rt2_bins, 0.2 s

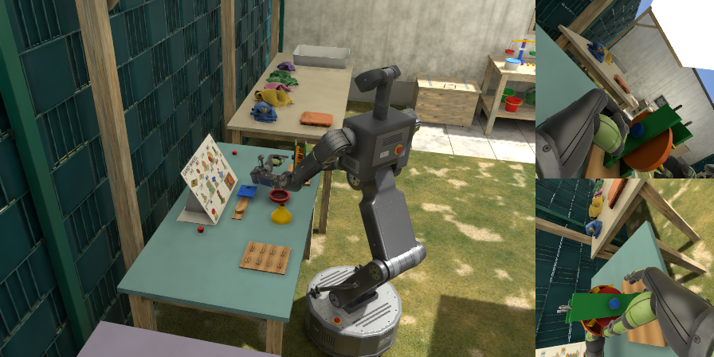R 438 -10 115, 68 73 -1, 63 -60 -50, 96, tips 22 -8 125, 24 106 124, 6 107 126, -10 40 72, -22 39 63. L 537 102 111, -28 -96 4, -96 28 -6, 0, tips 21 -44 80, 18 -48 125, 6 -44 75, -10 -40 67, -22 -38 60. Base. Camera -1195 1392 1282, 71 -48 -52, -55 -84 2

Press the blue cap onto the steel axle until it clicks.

0 128 128 128 128 128 128 0 124 134 129 128 124 128 128 123 128 128 128 124 128 128 128 128 128 128 128 128 128 255 128 128 128 128 128 128 128 128 128 128 128 128 128 128 128 128 128 128
